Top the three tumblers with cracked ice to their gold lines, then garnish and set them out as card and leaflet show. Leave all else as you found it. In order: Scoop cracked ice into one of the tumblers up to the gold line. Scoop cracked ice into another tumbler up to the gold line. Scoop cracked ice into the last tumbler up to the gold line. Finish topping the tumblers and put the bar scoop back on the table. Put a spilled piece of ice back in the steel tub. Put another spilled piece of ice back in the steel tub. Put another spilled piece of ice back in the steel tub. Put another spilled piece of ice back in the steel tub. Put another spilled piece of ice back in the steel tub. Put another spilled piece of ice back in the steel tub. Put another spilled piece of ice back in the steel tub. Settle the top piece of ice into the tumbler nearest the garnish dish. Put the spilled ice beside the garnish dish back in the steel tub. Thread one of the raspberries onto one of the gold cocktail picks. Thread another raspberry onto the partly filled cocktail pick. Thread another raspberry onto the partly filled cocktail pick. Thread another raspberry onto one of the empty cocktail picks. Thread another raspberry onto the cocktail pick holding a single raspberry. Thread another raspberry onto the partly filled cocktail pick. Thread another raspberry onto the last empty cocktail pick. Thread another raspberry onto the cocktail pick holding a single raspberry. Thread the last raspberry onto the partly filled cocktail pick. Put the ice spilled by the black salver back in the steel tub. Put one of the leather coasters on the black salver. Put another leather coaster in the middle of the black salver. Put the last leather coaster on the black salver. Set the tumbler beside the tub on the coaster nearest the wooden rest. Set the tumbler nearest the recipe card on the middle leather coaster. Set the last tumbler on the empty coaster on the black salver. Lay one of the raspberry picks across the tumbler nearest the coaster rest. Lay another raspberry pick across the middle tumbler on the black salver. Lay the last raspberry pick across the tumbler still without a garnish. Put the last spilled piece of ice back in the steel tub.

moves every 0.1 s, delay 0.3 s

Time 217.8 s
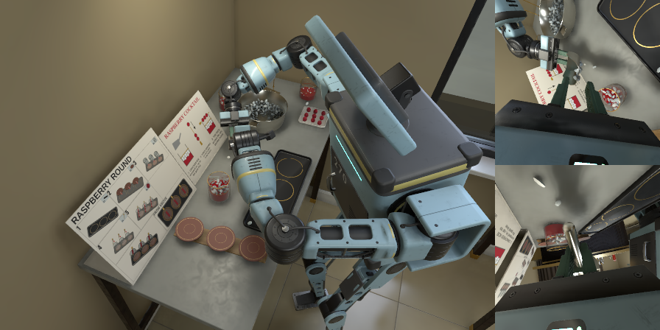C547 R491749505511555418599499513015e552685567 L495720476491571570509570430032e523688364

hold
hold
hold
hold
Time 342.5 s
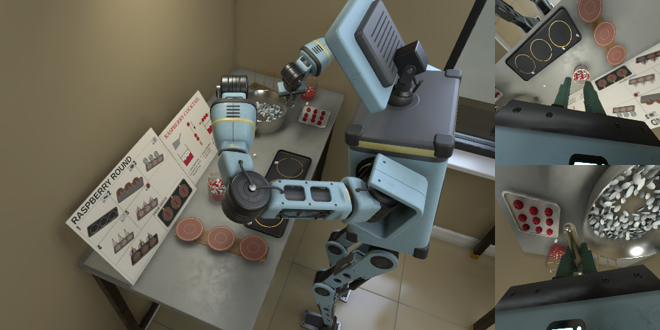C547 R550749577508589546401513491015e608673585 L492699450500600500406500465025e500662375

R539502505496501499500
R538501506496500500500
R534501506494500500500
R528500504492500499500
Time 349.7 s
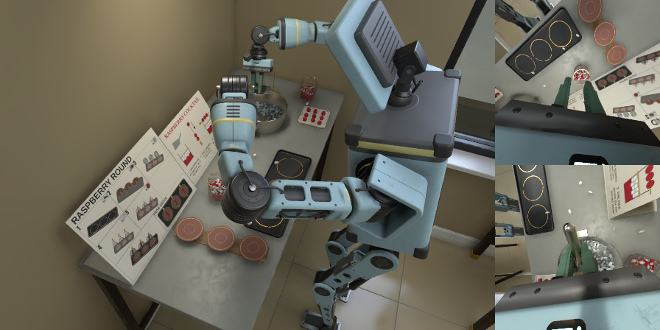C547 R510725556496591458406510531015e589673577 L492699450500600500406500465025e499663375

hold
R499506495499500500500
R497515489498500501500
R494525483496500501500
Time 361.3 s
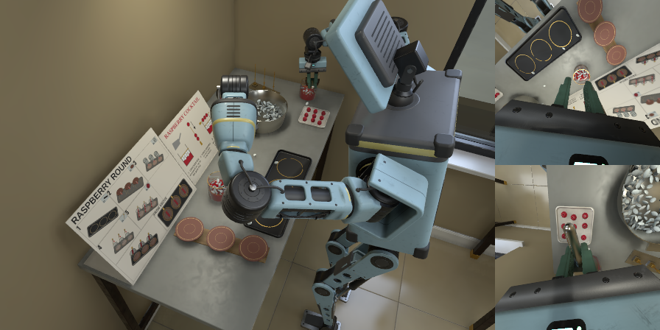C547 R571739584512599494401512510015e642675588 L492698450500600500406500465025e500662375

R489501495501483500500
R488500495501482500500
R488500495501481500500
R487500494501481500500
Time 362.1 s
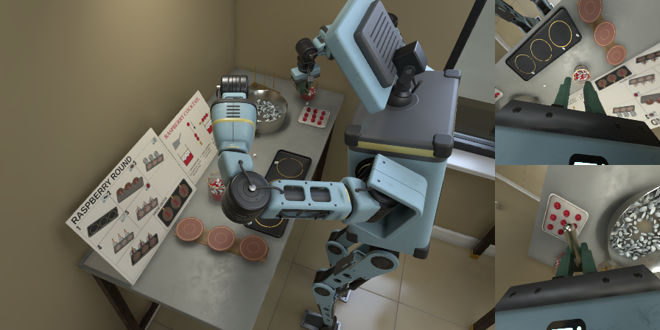C547 R563741579510599512406513468015e632671588 L492699450500600500406500465025e499663375

R488500494501481501500e490495498
R487499494501481500500
R486497494499483500500
R486497492497486498500
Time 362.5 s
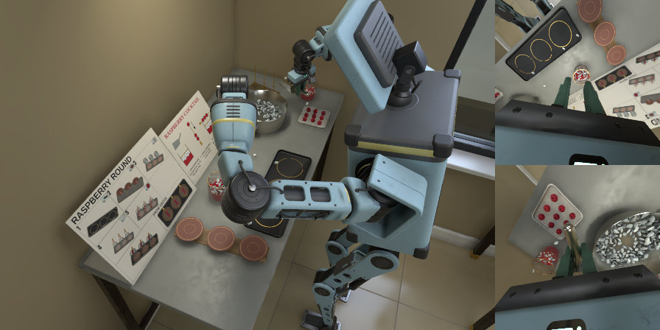C547 R557740577505599514419513443015e627671588 L492699450500600500406500465025e499663375

R484490491495491494500
R482484488492495489500
R481481487489498486500
R481479486488500486500
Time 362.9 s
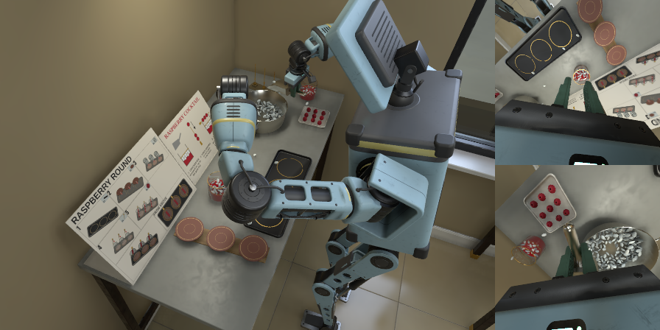C547 R551740574503599514437513423015e622669587 L492699450500600500406500465025e500662375

R481478486489500486500e459489484
R482479487490500486500e460490482
R485483490492500490500e469495485
R490489493494500493500e479499489
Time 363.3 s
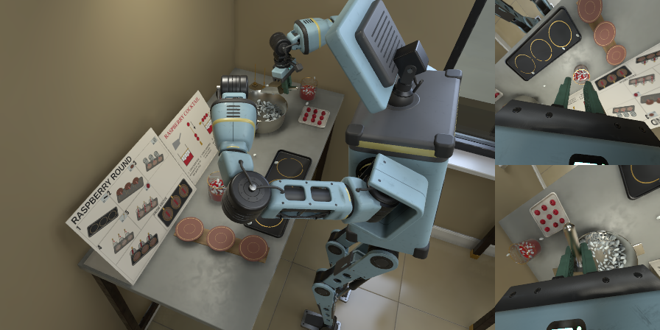C547 R542731567524597497443512419015e606665583 L492699450500600500406500465025e500662375

R495494497e489499494
R499499499499500499500
hold
hold
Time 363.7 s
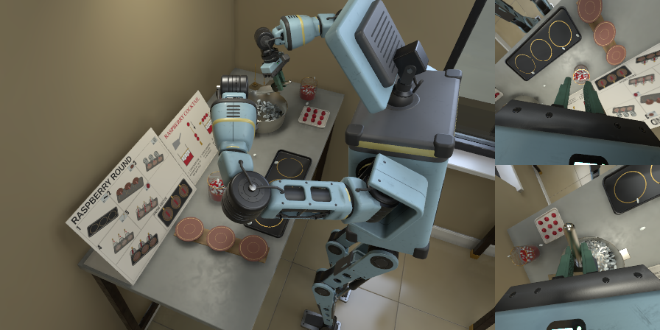C547 R536724563538591486445511417015e592662576 L492698450500600500406500465025e500662375

hold
hold
R504508497499500499500
R508516494498500497500
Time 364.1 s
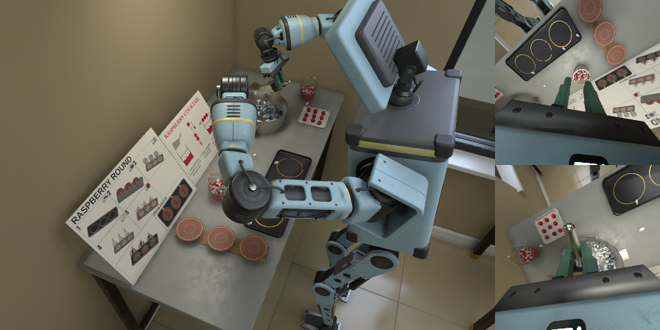C547 R536724563539591486445510417015e591662576 L492699450500600500406500465025e500662375

R513525491498499495500
R515531490497499494500
R511529492496500494500
R505521496496500495500
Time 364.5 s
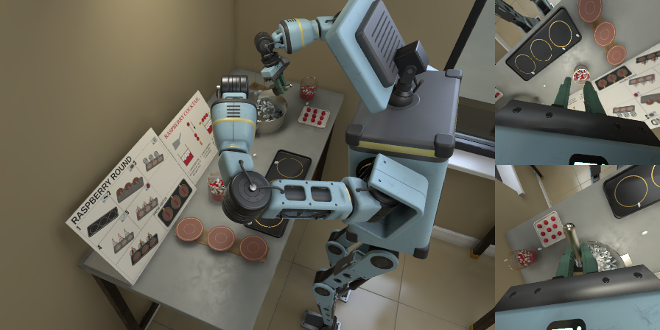C547 R539729561541590484445511417015e591664576 L492699450500600500406500465025e500662375

R499515500497500496500
R496512502498500497500
R496510503498500497500e489506494
R496510503498500497500e489506494
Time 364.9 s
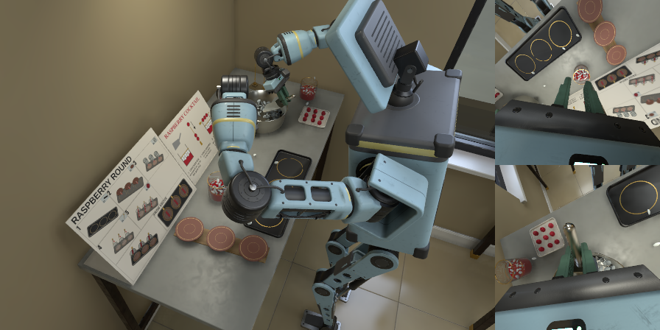C547 R543740558549585480447511416015e590671577 L492699450500600500406500465025e500662375

R495509503498500498500e490507494
R495509504
R495506504
R495507504500500500500
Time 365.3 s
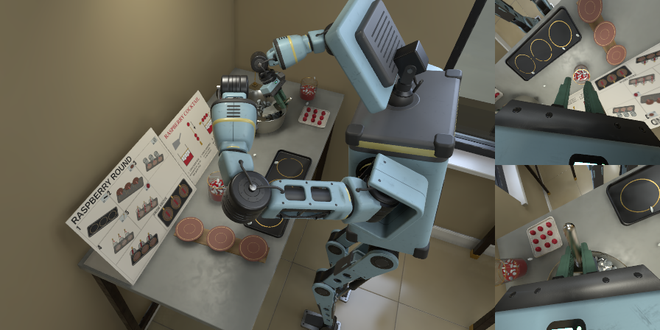C547 R541746560553581477448510416015e585675574 L492699450500600500406500465025e500662375

R495506504
R495506504
R495505504
R495505503
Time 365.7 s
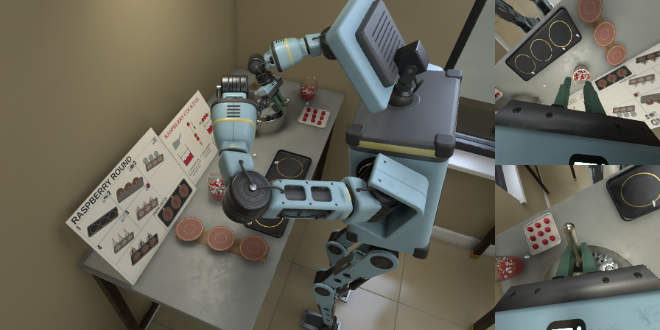C547 R539749561554581476447510416015e582677572 L492699450500600500406500465025e500662375

R495506503501499501500
R495506504503499503500
R494508505505500506500
R494510506506501508500
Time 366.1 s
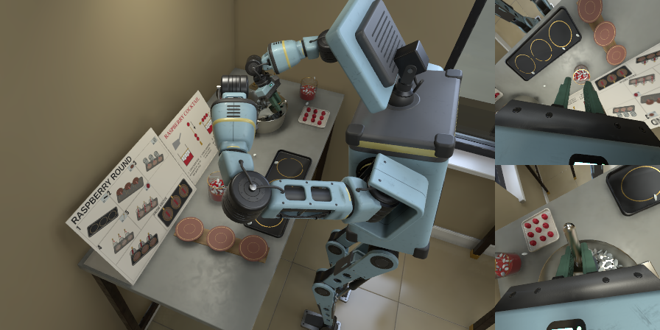C547 R537751563554581476448510415015e580680571 L492699450500600500406500465025e500662375

R493511506506501509500
R493511506507500509500
R494511506507500508500
R494511505506500508500
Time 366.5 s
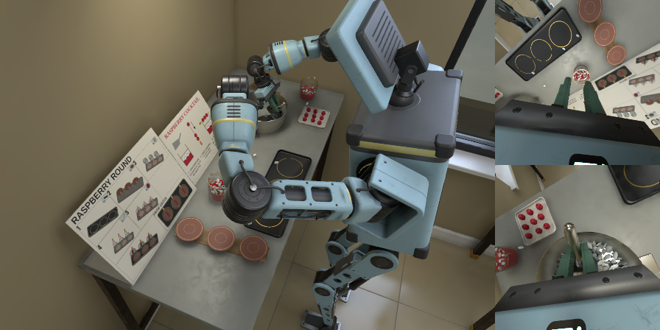C547 R534754565546587483447511416015e581679571 L492699450500600500406500465025e500662375

R495510505506500507500
R495509505505500506500
R495508504504500505500
R496507503504500505500
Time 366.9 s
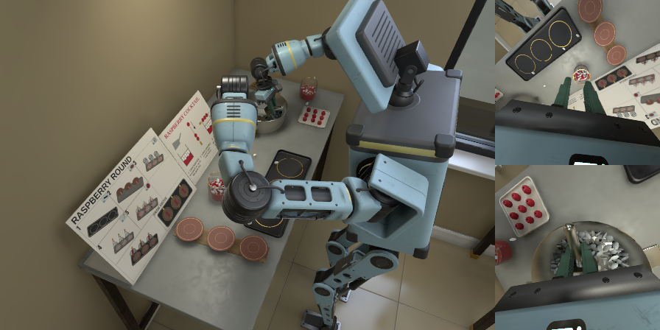C547 R532759567534594492445513417015e584678574 L492699450500600500406500465025e500662375

R497507503504500505500
R497507503503500504500
R496506503503500504500
R497505503503500504500e501497501
